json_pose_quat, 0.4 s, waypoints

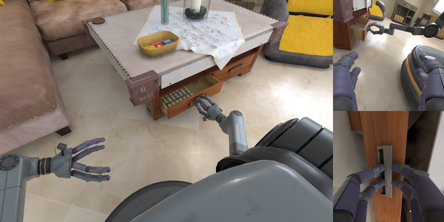R 585 -613 51, 100 0 -9, 9 0 100, 14, tips 22 -17 175, 22 16 175, -22 16 175, -22 -17 176. L 474 42 190, -22 -91 -34, -95 12 29, 151, tips 22 88 176, 22 -88 176, -22 -88 176, -22 88 176. Camera 114 -42 820, 53 -34 -78, -55 -84 0
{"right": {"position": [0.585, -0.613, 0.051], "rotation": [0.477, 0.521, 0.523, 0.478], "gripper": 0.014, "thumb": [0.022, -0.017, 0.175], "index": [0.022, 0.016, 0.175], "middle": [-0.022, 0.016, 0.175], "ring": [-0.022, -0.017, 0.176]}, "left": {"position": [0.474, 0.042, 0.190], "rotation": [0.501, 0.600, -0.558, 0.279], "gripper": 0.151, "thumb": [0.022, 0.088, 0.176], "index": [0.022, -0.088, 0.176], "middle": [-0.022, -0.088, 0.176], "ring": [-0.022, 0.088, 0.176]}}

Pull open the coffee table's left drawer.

{"right": {"position": [0.491, -0.613, 0.051], "rotation": [0.477, 0.520, 0.522, 0.479], "gripper": 0.000, "thumb": [0.022, 0.003, 0.166], "index": [0.022, -0.013, 0.160], "middle": [-0.022, -0.013, 0.160], "ring": [-0.022, 0.013, 0.161]}}
